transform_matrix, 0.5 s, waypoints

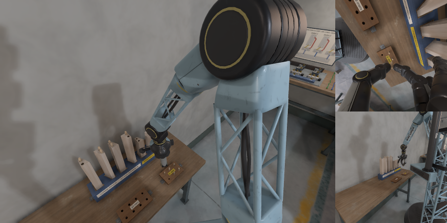R 498 160 180, 8 -5 -100, 99 13 7, 4, tips 0 -12 176, 30 111 167, 0 15 178, -30 110 168. Base. Camera 25 192 908, 76 -10 -64, -13 -99 0
matrix: -0.130 0.988 0.081 0.498 0.990 0.134 -0.053 0.160 -0.063 0.074 -0.995 0.180; gripper: 0.004; thumb: 0.000 -0.012 0.176; index: 0.030 0.111 0.167; middle: 0.000 0.015 0.178; ring: -0.030 0.110 0.168
base: 0.000 0.000 0.000

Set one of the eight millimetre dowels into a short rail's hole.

matrix: -0.137 0.988 0.073 0.581 0.990 0.138 -0.008 0.254 -0.018 0.071 -0.997 0.276; gripper: 0.000; thumb: 0.000 -0.011 0.175; index: 0.030 0.110 0.168; middle: 0.000 0.011 0.176
